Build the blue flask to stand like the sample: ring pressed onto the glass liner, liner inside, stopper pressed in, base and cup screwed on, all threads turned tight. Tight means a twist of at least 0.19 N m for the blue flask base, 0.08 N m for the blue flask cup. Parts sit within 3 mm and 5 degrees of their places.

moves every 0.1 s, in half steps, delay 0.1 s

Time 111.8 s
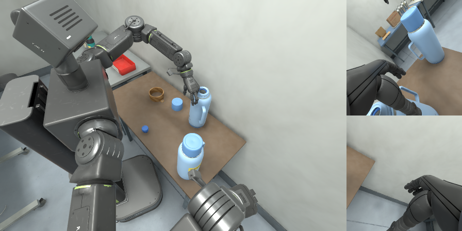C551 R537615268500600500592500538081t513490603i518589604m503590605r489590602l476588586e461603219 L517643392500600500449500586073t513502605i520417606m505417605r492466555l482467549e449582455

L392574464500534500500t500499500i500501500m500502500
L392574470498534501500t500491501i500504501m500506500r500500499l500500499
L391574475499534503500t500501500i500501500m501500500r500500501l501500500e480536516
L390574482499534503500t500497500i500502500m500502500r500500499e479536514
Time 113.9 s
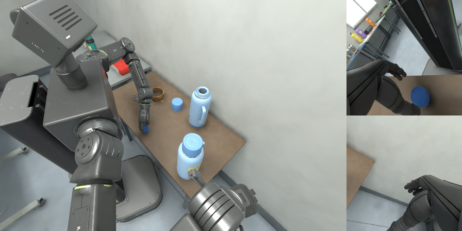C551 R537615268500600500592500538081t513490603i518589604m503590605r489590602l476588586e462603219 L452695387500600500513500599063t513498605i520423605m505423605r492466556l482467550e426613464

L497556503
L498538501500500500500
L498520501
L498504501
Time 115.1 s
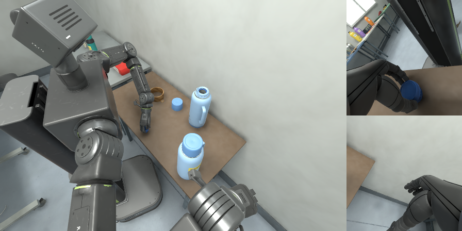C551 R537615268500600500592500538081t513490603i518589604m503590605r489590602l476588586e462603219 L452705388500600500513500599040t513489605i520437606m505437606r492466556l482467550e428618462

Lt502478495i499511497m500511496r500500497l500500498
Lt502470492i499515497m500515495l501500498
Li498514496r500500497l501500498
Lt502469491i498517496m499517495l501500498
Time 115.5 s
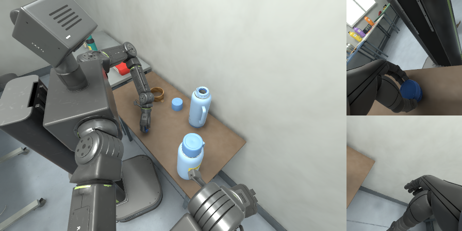C551 R537615268500600500592500538081t513490603i518589604m503590605r489590602l476588586e462603219 L452705388500600500513500599037t513487605i520437605m505438605r492466553l482467548e428618462

Lr500500498l500500498
Lr500500498l500500498
hold
Lt502471492i498516496m500515495r500500498l500500498
L498496501t502473493i498515497m500514495r500500498
L498472501500498500500t502475494i499514497m501513496r500499498l500499498
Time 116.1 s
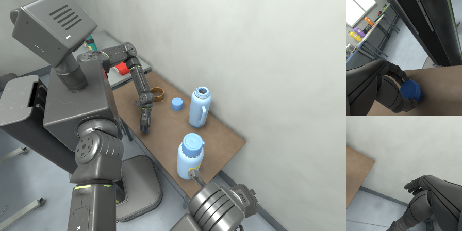C551 R537615268500600500592500538081t513490603i518589604m503590605r489590602l476588586e462603219 L452705388500600500513500599037t513488605i520438605m504438606r492467550l482467545e428617462

L503440501500496500500
L514406504500492500500t501476494i499513497
L528384507500488500500m499512496r500499499l500499499e476438521
L546376509500484500500t501477495i498512497e484436516
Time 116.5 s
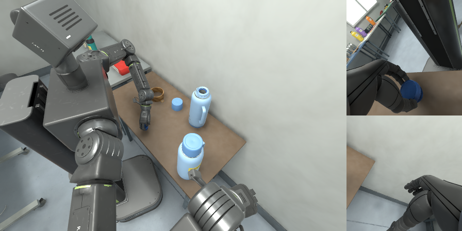C551 R537615268500600500592500538081t513490603i518589604m503590605r489590602l476588586e462603219 L453697388500600500511500599037t513488605i521438606m506438606r492466548l482466544e425613464

L560376513500482500500t502475494e491438512
L571382515500480500500e496446508
L580386516498480501500t502473494i498514497m500513496r499499499e504450505
L587390518498478501500e516452498
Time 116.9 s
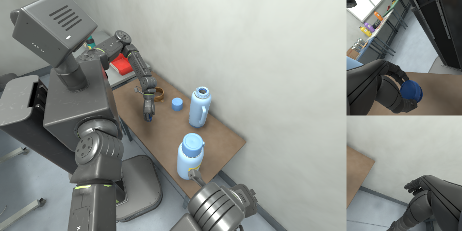C551 R537615268500600500592500538081t513490603i518589604m503590605r489590602l476588586e462604219 L462676390500600500501500600037t513488604i520438605m505438606r492465547l482465543e423603467

L592394521500476500500t503472493m500514495
L595398522500476500500
L596402521500476500500t502473493
L598402521500476500500
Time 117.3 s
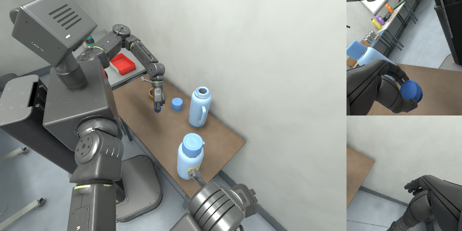C551 R537615268500600500592500538081t513490603i518589604m503590605r489590602l476588586e462603219 L480655394500600500486500599037t513488605i520438606m505439605r491464547l482465543e427593466

L601404522499474498500e540458486
L603408523499474498500e543458483
L605410522499474498500e548462479
L606414524499476498500e556462472
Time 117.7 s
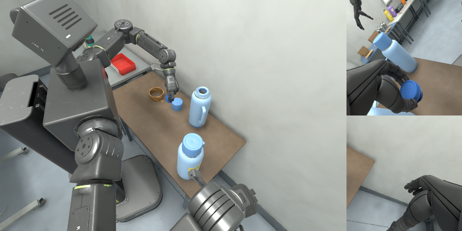C551 R537615268500600500592500538081t513490603i518589604m503590605r489590602l476588586e462603219 L496641397500600500473500596037t513488604i520438606m505439605r491464547l482465543e433588464

L608416524499476498500
L610422525500478500500
L615430525502478499500
L620448528501480497500
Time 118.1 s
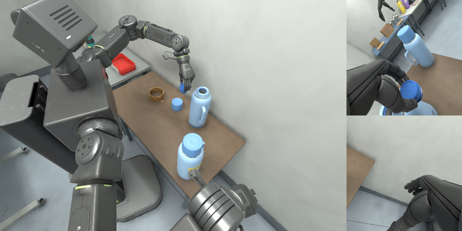C551 R537615268500600500592500538081t513490603i518589604m503590605r489590602l476588586e462604219 L515627402499600499459500591037t513488604i520438606m505439605r491464547l482465543e443582459

L620474528501480497500e576492446
L595518522501484497500e561510457
L563552516501486497500e541522473
L529554509e521524488
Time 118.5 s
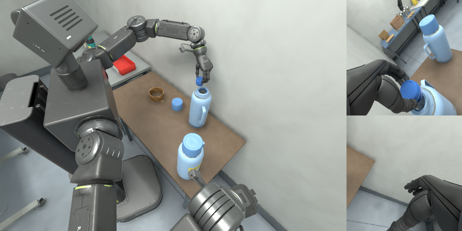C551 R537615268500600500592500538081t513490603i518589604m503590605r489590602l476588586e462604219 L535621406499600499449500586037t513488604i520438606m505439605r491464547l482465543e455580451

L508534506
hold
hold
hold
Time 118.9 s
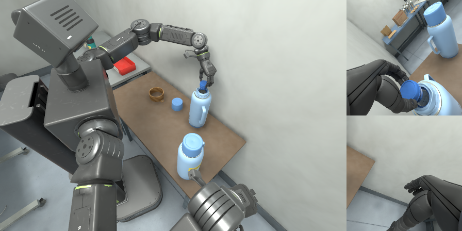C551 R537615268500600500592500538081t513490603i518589604m503590605r489590602l476588586e462604219 L539627407500600500446500584037t513488604i520438606m505439605r491464547l482465543e458583449

L498522501
L499542503t501474494m500513496
L499556503
L499554503t501480496i499511498m500510497
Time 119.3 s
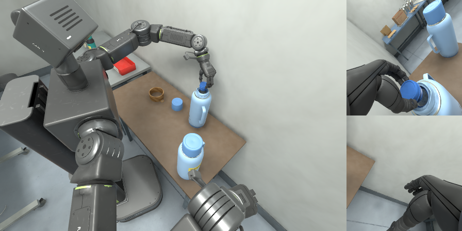C551 R537615268500600500592500538081t513490603i518589604m503590605r489590602l476588586e462604219 L539631407500600500446500584037t513488605i520438606m505439605r491464547l482465543e458585449

L498538501t500493499i500504499m500504499
Lt500501500i500499500m500499500
Lt500501500i500498500
Lt500501500i500498500m500498500
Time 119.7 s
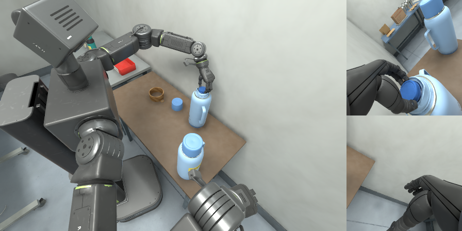C551 R537615268500600500592500538081t513490603i518589604m503590605r489590602l476588586e462604219 L539638407500600500446500584040t513490604i520438605m505438606r491464547l482465543e458589450

Lt500501500i500497500m500498500
Lt500504500i500493500m500494500r500501501l500500501
Lt500503500i499492500m500494500
Lt500501500i499492500r500501505l501502504
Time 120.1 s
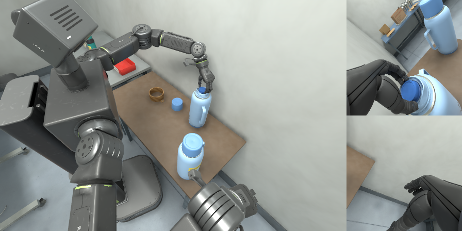C551 R537615268500600500592500538081t513490603i518589604m503590605r489590602l476588586e462604219 L539638407500600500446500584045t513492605i520435605m505435606r491465547l482465543e458589450

Lt500498500i500494500r500501504l500501503
Ll501501505
Lr500500504
Ll501501502
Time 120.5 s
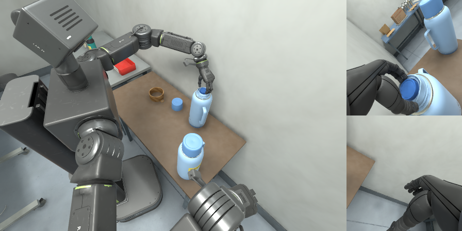C551 R537615268500600500592500538081t513490603i518589604m503590605r489590602l476588586e462604219 L539638407500600500446500584050t513492605i520430605m505430606r491466552l482467548e458589450

Ll500500501
Lr500500502l500500501
hold
L496498501i500497499
L494492502
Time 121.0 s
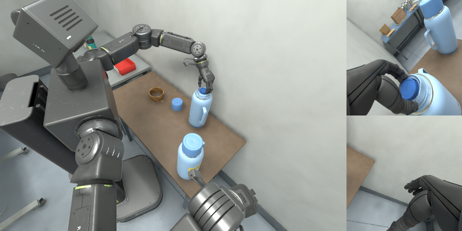C551 R537615268500600500592500538081t513490603i518589604m503590605r489590602l476588586e462604219 L539638407500600500446500584050t513492605i520429605m505430606r491466556l482467550e458589450

L492486503t500497500i500501500m500503500
L494486502t500492500i500509501m500508500
Lt500488500i500513501m500512500
Lt500489500i500512500m500512500
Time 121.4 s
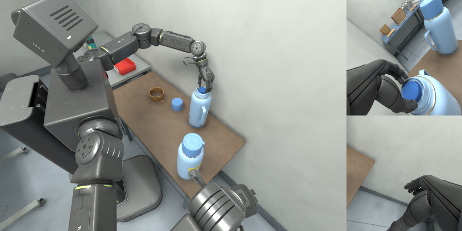C551 R537615268500600500592500538081t513490603i518589604m503590605r489590602l476588586e462604219 L539636407500600500446500584036t513485605i520436606m505438606r491466556l482467550e458588450

Lt500491500i500506500m500506500
Lt500497500i500506500m500504500
Lt500501500i500501500
L496498501t500495499i500504499m500504499r500500499
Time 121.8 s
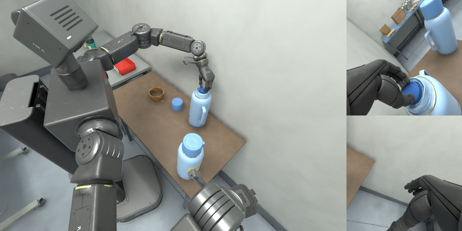C551 R537615268500600500592500538081t513490603i518589604m503590605r489590602l476588586e462604219 L539636407500600500446500584021t513478605i520444606m505445606r491466556l482467550e458588450

L496500501t500498500i500502500m500500499r501500500
L496506501t500496499i500503499m500502499r500500499
L496512501t500501500i500501500m500499500r500500501
L498516501t500501500i500499500e505500496
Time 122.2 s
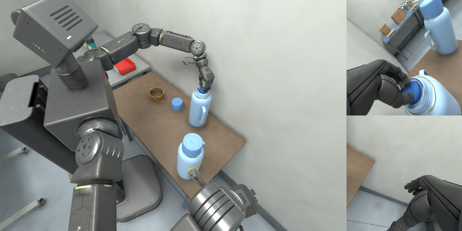C551 R537615268500600500592500538081t513490603i518589604m503590605r489590602l476588586e462604219 L539637407500600500446500584015t513475604i520447605m505447605r492466555l482467550e458588450

L498518501e505500496
L499524503e505506496
L499528503t499502501m500499501r500500499e504512499
L499528504m500498501e502514499
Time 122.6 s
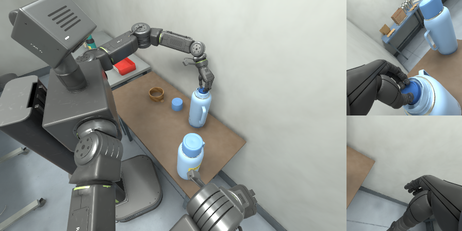C551 R537615268500600500592500538081t513490603i518589604m503590605r489590602l476588586e462604219 L539637407501600500446500584015t513475604i520447605m505447605r492466556l482467550e458588450

Lt500499500i500499500m501500500e499516503
Lt500495499i500502500m500502499r500500498l500500498
Lt500493499m500503499r500500497l501500498
Lt501492498i500504499m500503499l501500498
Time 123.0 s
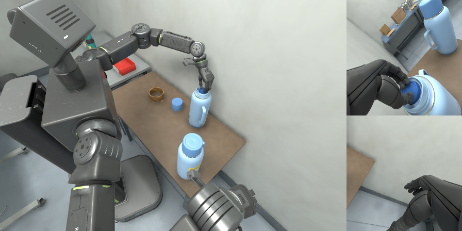C551 R537614268500600500592500538081t513490603i518589604m503590605r489590602l476588586e462603219 L539637407501600500446500584014t513474603i520446605m505448604r492466554l482467549e458588450

Lr500500498l501500498
Lt500494499i500504499r500500498
L499524503i500503499r500500498l500500498
L499514503t500495499r500500498l500500498
L499500503i499503500r500500498
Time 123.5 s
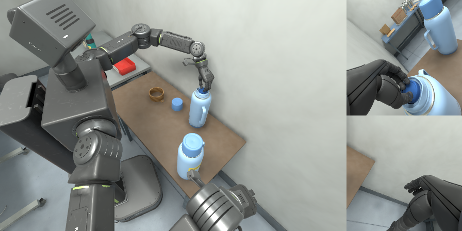C551 R537614268500600500592500538081t513490603i518589604m503590605r489590602l476588586e462603219 L538638407500600500446500584011t513472603i520447604m505450603r492466551l482467546e458588450

L501486502r500499498l500499498
L501474502500496500500t501497500m500499501
L496474501500472500500t500508503i501492503m500491503r500500501l500500501e486470507
L494482500500442500500t500525504i501479503m500476503r500502503l500500503e473456514
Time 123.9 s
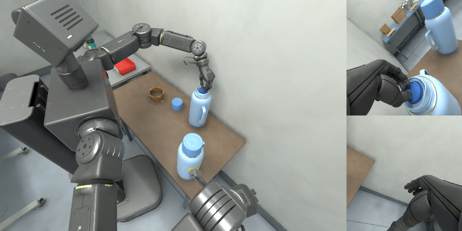C551 R538615268500600500592500538081t513490603i518589604m503590605r489590602l476588586e462603219 L539635407500600500443499582011t513471603i519447605m506447605r492466549l482466544e457586450

L494492500499412498500t500537501i501468500m500472502r500501505l500501503e471432508
L496496501499392498500t500530498m500474499l500501505e476410493
L496498499499382498500i500485497m500484498r500499503
L497498499497378499500l500500501e509428465
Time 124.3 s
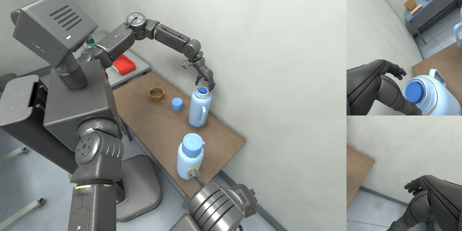C551 R537614268500600500592500538081t513490603i518589604m503590605r489590602l476588586e462604219 L539634408500600501411499545075t513505605i520417606m506417606r492467554l482467549e453577451

L497498499499374498500l500500501
L500498500499370498500t500501500
L501498502501368497500e555468428
L501498502501368497500e562472412
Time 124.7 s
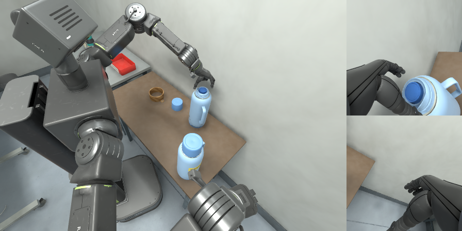C551 R537615268500600500592500538081t513490603i518589604m503590605r489590602l476588586e462604219 L539634407499600500404499473081t513509604i520413605m506413605r492466555l482468550e456566444

L499498503502368499500e567478400
L496498499503370501500e565482388
L496498499503380501500e558486388
L495498498503398501500e547488392
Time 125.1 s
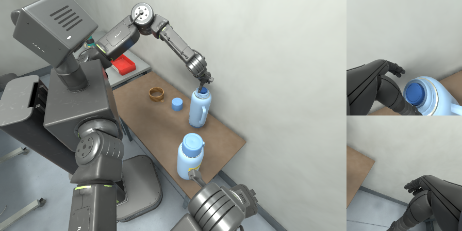C551 R537615268500600500592500538081t513490603i518589604m503590605r489590602l476588586e462604219 L539634408500600500457500410081t513509604i520413605m506412605r492466555l482468550e469561424

L497498497500430500500
Le516498454
hold
hold
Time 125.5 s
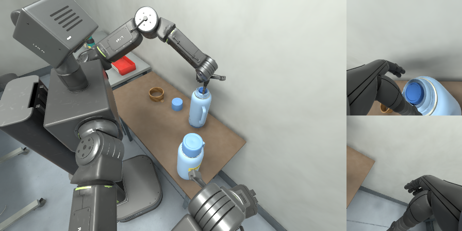C551 R537615268500600500592500538081t513490603i518589604m503590605r489590602l476588586e462604219 L539634407500600500486500401081t513509604i520413605m506412605r492466555l482468550e472560415

hold
hold
hold
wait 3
L496518499
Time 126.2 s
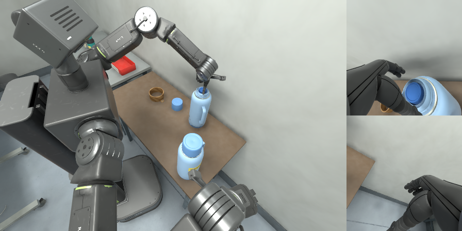C551 R537615268500600500592500538081t513490603i518589604m503590605r489590602l476588586e462604219 L539634407500600500486500401081t513509604i520413605m506412605r492466555l482468550e472560414

L497538497
L497552497
L497548499
L496534501500498500500
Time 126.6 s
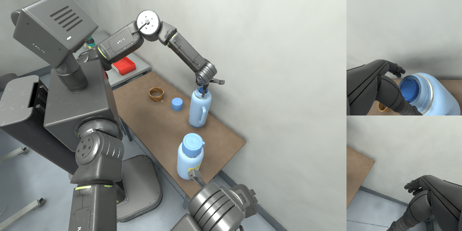C551 R537615268500600500592500538081t513490603i518589604m503590605r489590602l476588586e462604219 L539640407500600500486500401081t513509604i520413605m506412605r492466555l482468550e474562414

hold
L496504501
Lt500495501i500505501m500503500
Lt500489501i500511501m500509500
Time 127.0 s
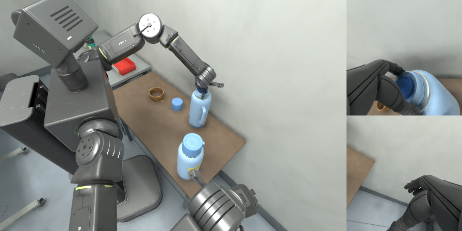C551 R537615268500600500592500538081t513490603i518589604m503590605r489590602l476588586e462604219 L539644407500600500487500401081t513509604i520413605m506413605r492466555l482468550e475565414

Lt500486500i500514500m500512500
Lt500489500i500511500m500512500
Lt500497500i499501500m500503500l500500499
Lt500482501i499506501m499509500r500500499l501500498
Lt501468498i499514501m499513499r500500497
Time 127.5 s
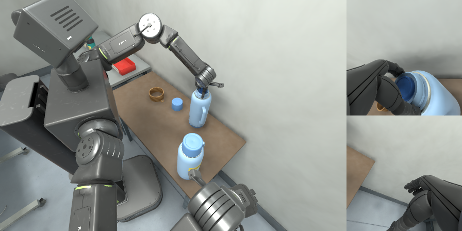C551 R537615268500600500592500538081t513490603i518589604m503590605r489590602l476588586e462604219 L539644407500600500487500401066t513500604i520422605m506421605r492466555l482468550e475565414

Lt502465496i499519500m500516498l501500498
Lt502465494i499521499m500519497l501500498
L496502501r500500498l501500498
L498504501500504500500r500500498l500500498
L498504501500522500500m499518498r499500498l500500498
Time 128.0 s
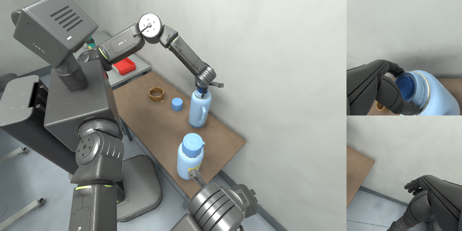C551 R537615268500600500592500538081t513490603i518589604m503590605r489590602l476588586e462604219 L539644407500600500487500401063t513497605i520422605m506422605r492466551l483467547e475565414

L496504501500542500500
L496504501500566500500r500500498l500499498
L496504501500582500500e468500573
L496504501498590501500e462512590
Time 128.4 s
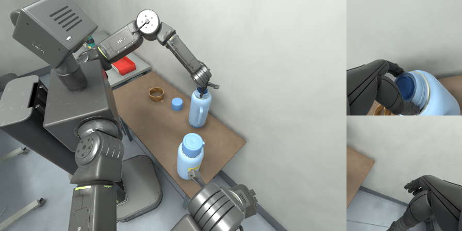C551 R537615268500600500592500538081t513490603i518589604m503590605r489590602l476588586e462604219 L539644407500600501462501407063t513497605i520422605m505422605r492466549l482467545e473563417

L496504501498594501500r500499499l500499499e457530602
L496504501498594501500
L496504501499596498500e452534587
L496504501499596498500e453538578
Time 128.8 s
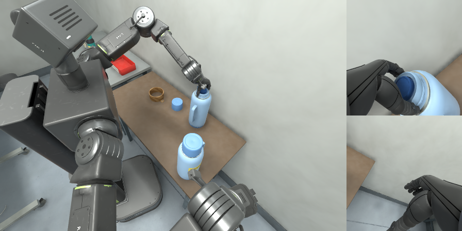C551 R537615268500600500592500538081t513490603i518589604m503590605r489590602l476588586e462603219 L539644407500600501415500447063t513497605i520422605m505422605r492466548l482466543e464567436

L496504501498596501500m500517498r499499499l500499499
L497504503498594501500
L496504501498594501500
L496504501498594501500
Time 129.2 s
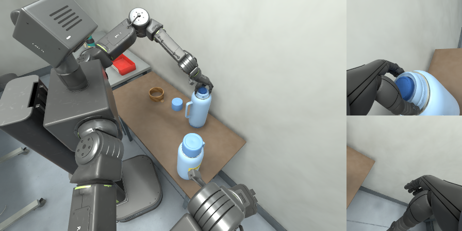C551 R537615268500600500592500538081t513490603i518589604m503590605r489590602l476588586e462604219 L539644407500600500400500493063t512497605i520422605m505422605r491465547l482465543e459571444

L496504501500594500500
L497504503500594500500
L498504505500594500500
L497504503498596501500
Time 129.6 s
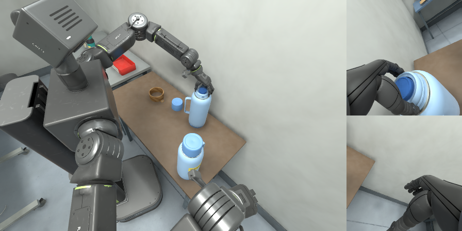C551 R537615268500600500592500538081t513490603i518589604m503590605r489590602l476588586e462604219 L539644407500600501415499552063t512498605i520423605m505422605r491465547l482465543e455581451

L497504503498596501500e526572491
L496504501498596501500
L498504501498594501500
L498504501498584501500e551530452
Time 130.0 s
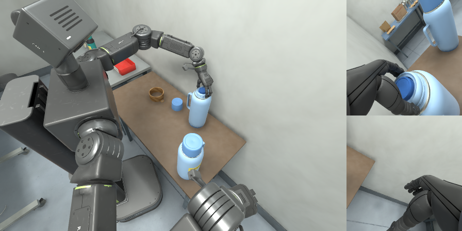C551 R537615268500600500592500538081t513490603i518589604m503590605r489590602l476588586e462604219 L539644407500600501450500586063t512498605i520423605m505422605r491465547l482465543e458590450

L498504501498570501500
L496502501500546500500
L496502501500524500500
L496502501
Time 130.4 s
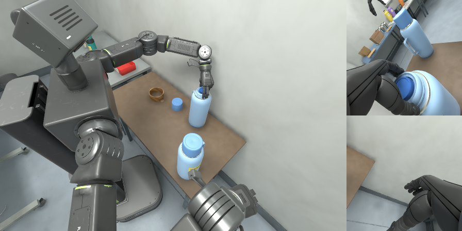C551 R537615268500600500592500538081t513490603i518589604m503590605r489590602l476588586e462604219 L539644407500600500485500599063t512498605i520423605m505422605r491465547l482465543e465594443

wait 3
Lt502473498i499514500m500513499r500499500
L496500501t501491500i500505500m500504500r500499500
Lt500501500i500499500m500499500r500501500
Lt500501500i500499500r500501500
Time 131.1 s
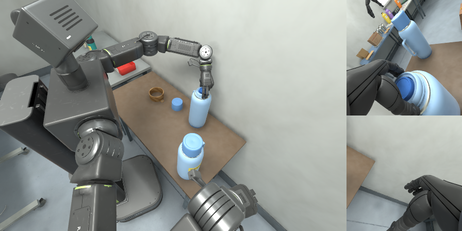C551 R537615268500600500592500538081t513490603i518589604m503590605r489590602l476588586e462604219 L539644407500600500487500599064t512499604i520422605m505422605r491464547l482465543e466594442

Lt500501500i500498500m500498500
Lt500501500i500498500m500497500
Lt500504500i500495500m500495500r500500501l500500501
Li500496500m500495500r500501503l501502502
Li500498500m500496500l500501503
L498500501r500501506l500501505
L498496501t500502500i500499500m500494500l500501504
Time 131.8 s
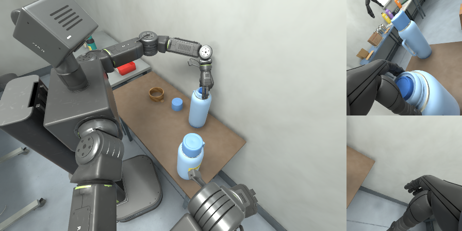C551 R537615268500600500592500538081t513490603i518589604m503590605r489590602l476588586e462604219 L539644407500600500487500599076t512505604i520416605m505417605r492466550l482466545e466594442

L498480501i500498500m500494501l501501503
L498460501r500500502l501501502
L496446501t501502500i500498500m500499500
L496446501500496500500m500501500l500500501
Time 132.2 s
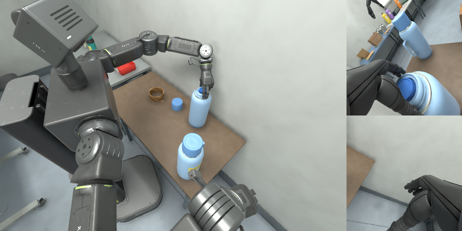C551 R537615268500600500592500538081t513490603i518589604m503590605r489590602l476588586e462604219 L539642407500600500487500599081t512507604i520414605m505411606r492466554l482467549e466593442

L496462501500472500500e481472517
L496480501500442500500m500501500e464472536
L496494501500408500500e443462550
L496498501500386500500
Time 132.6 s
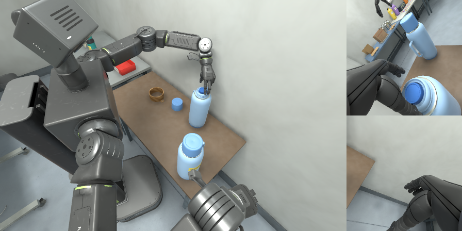C551 R537615268500600500592500538081t513490603i518589604m503590605r489590602l476588586e462604219 L539635407500600500473500596081t513508604i520413605m505412605r492466555l482467550e463588445

L496498501499374498500e449416524
L497498499499374498500
L495498498497378497500
L495498498497382499500e503416461
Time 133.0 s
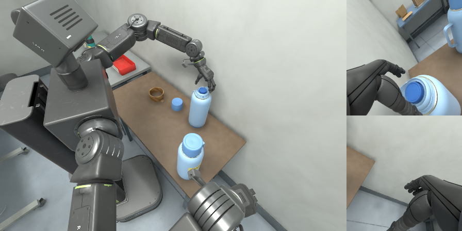C551 R537614269500600500592500538081t513490603i518589604m503590605r489590602l476588586e462603219 L539635407499600501417499556081t513508604i520413605m505412605r492466555l482467550e454576450

L496498499499380498500e517448458
L499498503499374498500
L501496504501368497500
L501496502501366497500e562478417
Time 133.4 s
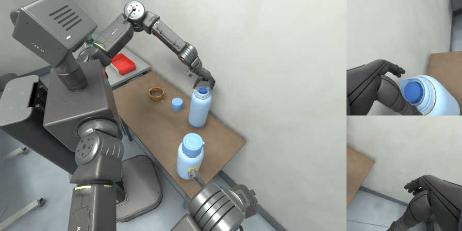C551 R537615268500600500592500538081t513490603i518589604m503590605r489590602l476588586e462604219 L538635407499600500401499489081t513508604i520413605m505412605r492466555l482467550e456564443

L500496500502366499500e567480400
L498498501502366499500
L497498499503376501500e562498393
L496500499503390501500e553500397
